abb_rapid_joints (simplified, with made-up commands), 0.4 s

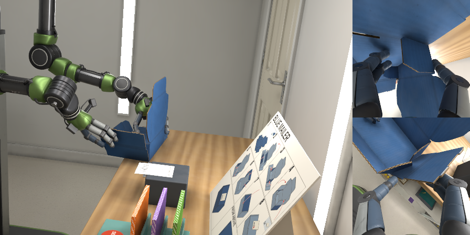R joints 8 -23 113 40 -88 10, 416 -142 64, 70 29 -65, 65 -63 42, 58, tips 0 -38 146, 12 37 147, -12 37 146. L joints -4 -10 92 36 -18 -170, 537 87 37, 39 -61 -69, 91 34 22, 84, tips 0 51 145, 12 -52 146, -12 -49 146. Torso joints 697. Base. Camera 722 -1307 503, -7 96 -27, 99 10 9
T_ROB_R: MoveAbsJ [7.7,-23.4,112.9,39.7,-87.7,10.3], v10, fine, tool0;
T_ROB_R: g_MoveTo 57.8;
T_ROB_R: Set_thumb [0.0,-37.7,145.6];
T_ROB_R: Set_index [11.5,37.2,146.7];
T_ROB_R: Set_middle [-11.5,37.2,146.4];
T_ROB_L: MoveAbsJ [-4.2,-10.0,91.5,35.6,-18.0,-170.4], v10, fine, tool0;
T_ROB_L: g_MoveTo 84.0;
T_ROB_L: Set_thumb [0.0,50.6,145.5];
T_ROB_L: Set_index [11.5,-51.7,146.3];
T_ROB_L: Set_middle [-11.5,-49.1,146.4];
Set_torso [697.3];
Set_base [0.0,0.0,0.0];

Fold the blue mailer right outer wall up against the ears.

T_ROB_R: MoveAbsJ [3.1,-21.9,114.5,41.3,-90.3,18.8], v80, fine, tool0;
T_ROB_R: g_MoveTo 58.1;
T_ROB_R: Set_thumb [0.0,-38.7,145.6];
T_ROB_R: Set_index [11.5,37.3,145.8];
T_ROB_R: Set_middle [-11.5,37.9,146.6];
T_ROB_L: MoveAbsJ [-4.9,-10.1,90.7,36.8,-15.8,-172.6], v20, fine, tool0;
T_ROB_L: g_MoveTo 68.9;
T_ROB_L: Set_thumb [0.0,48.5,145.3];
T_ROB_L: Set_index [11.5,-45.7,147.5];
T_ROB_L: Set_middle [-11.5,-49.3,146.3];
Set_base [0.0,0.1,0.0];
